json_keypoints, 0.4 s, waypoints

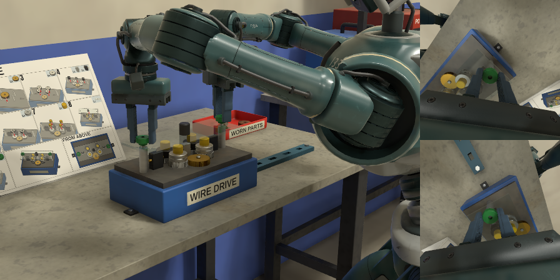R 392 -99 160, 0 0 -100, -73 68 0, 29. L 497 114 157, -1 1 -100, 99 11 -1, 29. Base. Camera -5 1191 514, 30 -91 -29, -95 -31 0
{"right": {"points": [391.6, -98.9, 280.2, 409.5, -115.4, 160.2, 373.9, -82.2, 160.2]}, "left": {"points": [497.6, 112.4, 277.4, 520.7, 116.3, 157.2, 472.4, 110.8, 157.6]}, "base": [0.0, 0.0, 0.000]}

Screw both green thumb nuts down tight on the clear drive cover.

{"right": {"points": [390.9, -98.0, 279.2, 398.7, -114.7, 159.2, 383.5, -81.2, 159.2]}, "left": {"points": [496.8, 112.0, 277.4, 514.2, 108.3, 157.3, 478.4, 118.7, 157.6]}}
